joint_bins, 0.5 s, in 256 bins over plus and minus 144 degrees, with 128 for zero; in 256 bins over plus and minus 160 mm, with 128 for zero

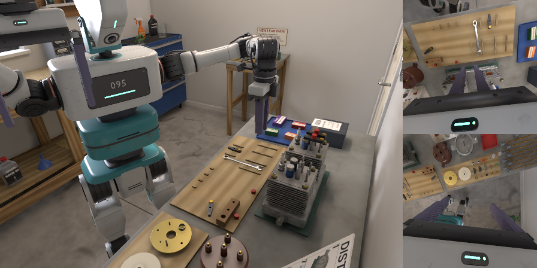R joints 151 28 -121 75 -41 107 -140, 420 -200 461, 0 0 -100, 0 -100 0, 128. L joints 115 71 -101 107 -79 100 60, 411 369 221, 1 0 -100, -39 92 0, 26. Torso joints 390. Base. Camera 953 -205 652, -73 46 -50, 55 83 -5

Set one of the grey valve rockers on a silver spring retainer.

128 128 128 128 128 128 128 255 122 152 126 149 119 124 125 51 128 128 128 128
